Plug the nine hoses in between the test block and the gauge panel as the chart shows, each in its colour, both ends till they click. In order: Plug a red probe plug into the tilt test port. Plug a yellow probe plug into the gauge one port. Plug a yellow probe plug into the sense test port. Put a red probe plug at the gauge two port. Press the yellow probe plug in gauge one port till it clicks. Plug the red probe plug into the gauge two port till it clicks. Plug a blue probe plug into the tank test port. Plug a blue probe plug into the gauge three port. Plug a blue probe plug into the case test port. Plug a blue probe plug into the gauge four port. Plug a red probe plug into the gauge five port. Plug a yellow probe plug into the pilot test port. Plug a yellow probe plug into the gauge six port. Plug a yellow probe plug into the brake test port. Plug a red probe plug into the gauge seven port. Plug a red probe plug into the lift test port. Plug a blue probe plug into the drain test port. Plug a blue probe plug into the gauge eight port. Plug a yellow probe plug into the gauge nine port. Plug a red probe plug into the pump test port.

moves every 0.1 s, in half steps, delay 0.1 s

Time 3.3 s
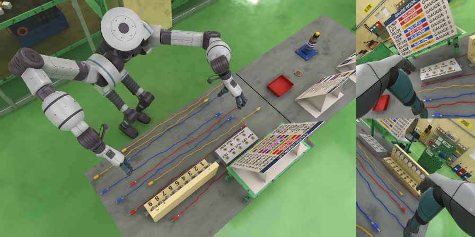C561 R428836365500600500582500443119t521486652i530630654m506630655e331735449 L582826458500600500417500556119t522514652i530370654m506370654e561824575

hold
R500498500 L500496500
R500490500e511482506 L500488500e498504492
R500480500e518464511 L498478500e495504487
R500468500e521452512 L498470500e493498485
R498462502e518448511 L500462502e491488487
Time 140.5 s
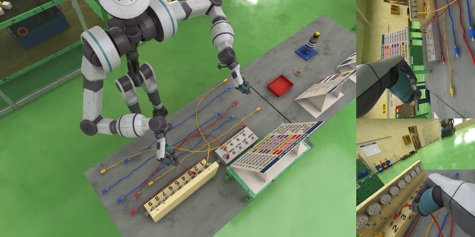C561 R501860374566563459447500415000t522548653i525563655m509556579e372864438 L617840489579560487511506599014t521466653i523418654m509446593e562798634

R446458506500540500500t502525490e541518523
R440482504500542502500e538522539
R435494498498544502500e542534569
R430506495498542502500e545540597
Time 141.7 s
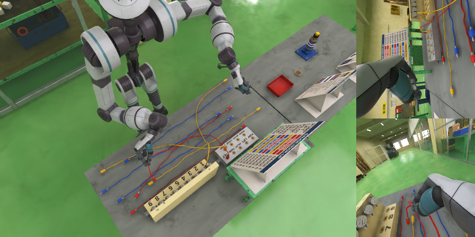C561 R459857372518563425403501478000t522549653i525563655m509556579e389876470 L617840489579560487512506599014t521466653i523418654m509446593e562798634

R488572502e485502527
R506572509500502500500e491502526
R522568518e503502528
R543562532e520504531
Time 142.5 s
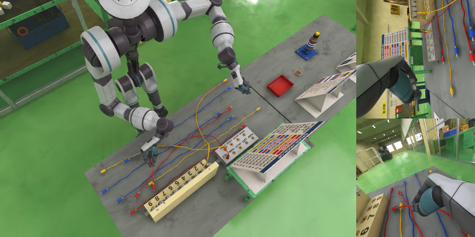C561 R466882380512563423401500485000t522549653i525563655m509556579e392877481 L617840489579560487511506599014t521466653i523418654m509446593e562798634

R525542522i505475489
R507528507t502516494i503485493m500499503
R502510502t500499498i499504499m500500507
Rt499487500i498514500m500497510
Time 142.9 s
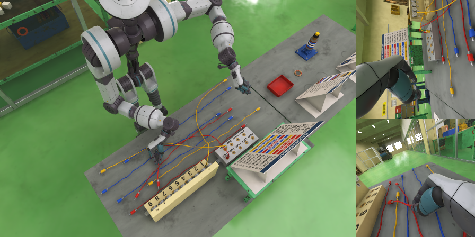C561 R473890385512563423401500485000t522549653i525564655m509556579e397878485 L617840489579560487511506599014t521466653i523418654m509446593e562798634

Rt499483501i497518500m500499510
Rt501484502i498517500m500500503
Rt501493501i499508500m500500503
Rt501499500i500501500m500500503
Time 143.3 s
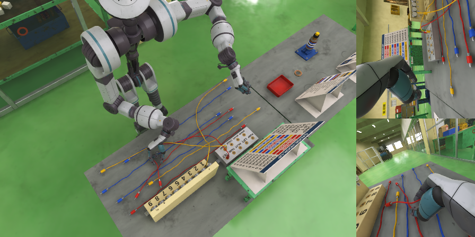C561 R473890385512563423401500485012t521535653i523581655m509554590e397878485 L617840489579560487512506599014t521466653i523418654m509446593e562798634

R500494500t500502500m500500503
R500456500m500501502
R500416500e513500481
R500390498e519500472
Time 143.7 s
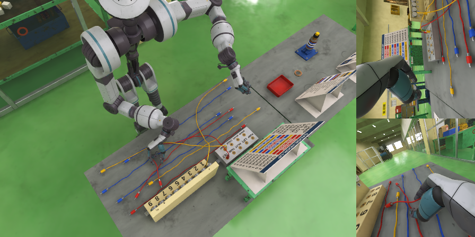C561 R473887385512563423401500485014t521534653i523583655m509554593e397878485 L617840489579560487512506599014t521466653i523418654m509446593e562798634

R500396498e523498469
R500434500
R502474500
hold
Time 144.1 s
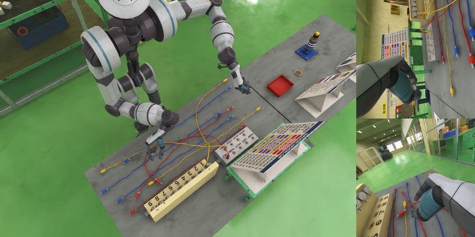C561 R473867385513563423401501485014t521534654i523582655m509554593e401877480 L617840489579560487512506599014t521466653i523418654m509446593e562798634

R500500500
hold
hold
hold
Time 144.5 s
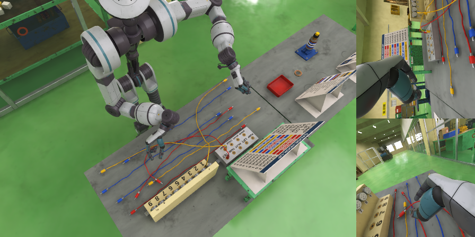C561 R473867385512563423401500485014t521534654i523582655m509554593e401877480 L617840489579560487512506599014t521466653i523418654m509446593e562798634

R499496494505486503500t500501500i500499500
R498492490511470504500
R493490487515462503500i500499500
R493490487515462503500e442496473
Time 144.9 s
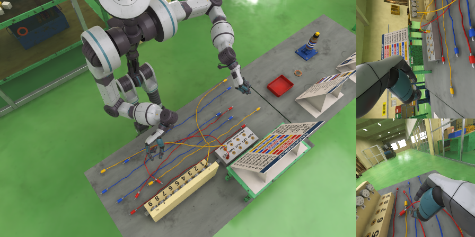C561 R473867385518566427403499476013t522535654i523582655m509554593e397877478 L617840489579560487512506599014t521466653i523418654m509446593e562798634

R495488487515462505500e445494466
R497490486514462508500e446492466
R499490486514462508500e448488465
R498494488514462509500e448486463
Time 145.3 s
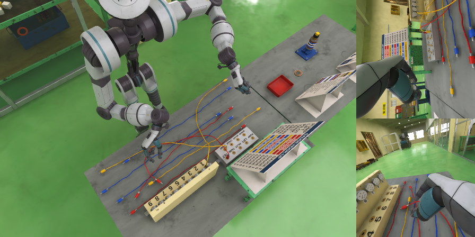C561 R473865382533574441413500451012t522535654i523581655m509554593e386876473 L616840489579560487512506599014t521466653i523418654m509446593e562798634

R497492486512462510500e450484461
R497494486512462510500e449484459
R499492486510462510500e452482454
R499494486510462510500e454480452
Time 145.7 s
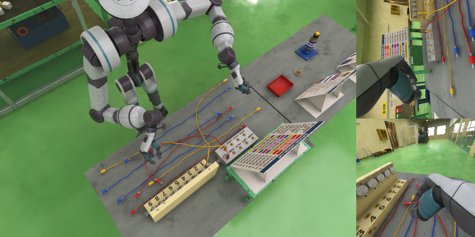C561 R473864381540581458428499430012t522535654i523581655m509554593e377873465 L617840489579560487512506599014t521466653i523418654m509446593e562798634

R499494486511462512500e456478451
R499494486509462513500e458474449
R502492487509462513500e460472449
R502496487509462513500e460470449
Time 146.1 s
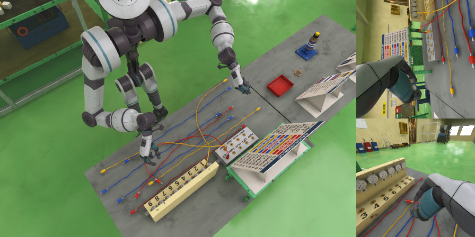C561 R473863379542587474449499414012t522535654i523581655m509554593e368869455 L617840489579560487512506599014t521466653i523418654m509446593e562798634

R501496485507462513500e463468448
R501498485505462515500e463466448
R502498487503462516500e465466448
R503496485503462514500e467464447 L500498500
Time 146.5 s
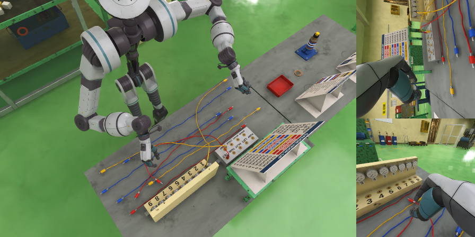C561 R473863377537592489474499403012t522535654i523581655m509554593e361863444 L617840489579560487512506599014t521466653i523418654m509446593e562798634

R502502487503462514500e470462449
R504496487503464514500
R504498489501464514500
R504500489499462515500
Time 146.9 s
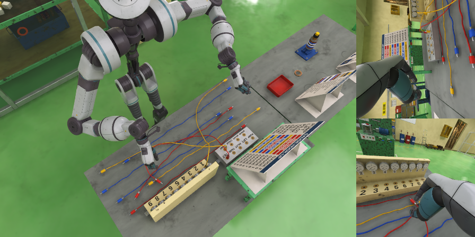C561 R474863375529596499500499400012t522535654i523581655m509554593e355855434 L617840489579560487512506599014t521466653i523418654m509446593e562798634

R502502487497462515500
R502502489497462515500
R504502489497462515500
R504502491496462513500
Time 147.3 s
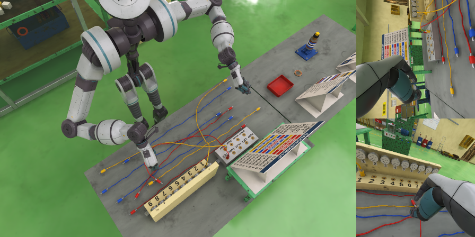C561 R474863373517598503526499404012t522535654i523581655m509554593e351848425 L617840489579560487511506599014t521466653i523418654m509446593e562798634

R504502491494464513500
R502502491494466511500
R503502493495478507500
R500502498498490502500
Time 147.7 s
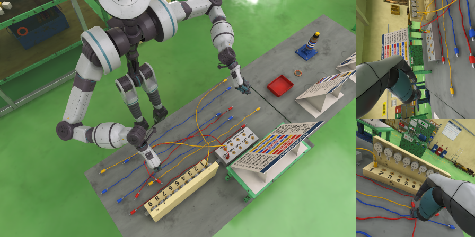C561 R474863371506600502550499413012t522535654i523581655m509554593e348841417 L617840489579560487511506599014t521466653i523418654m509446593e562798634

hold
hold
R500500500
R502500498498492502500
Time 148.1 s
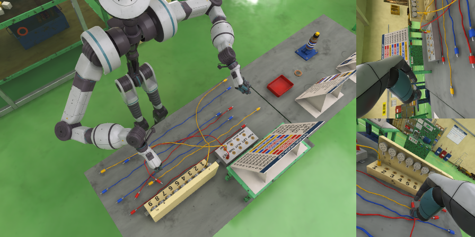C561 R474864371505600502554499416012t522535654i523581655m509554593e347839417 L617840489579560487512506599014t521466653i523418654m509446593e562798634

R503502495495478507500
R503504493492468510500
R502506491490464512500
R502506491488462511500
